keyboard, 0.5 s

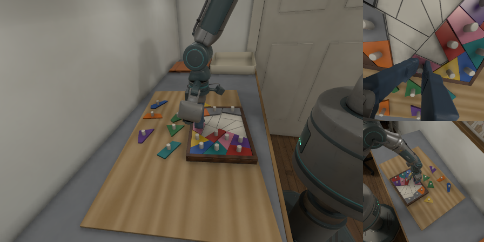R 34 383 496, -1 100 -3, -20 -3 -98, 12. Base. Camera 428, -5 59 81, 100 8 0

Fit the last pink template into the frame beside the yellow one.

> r6 z15
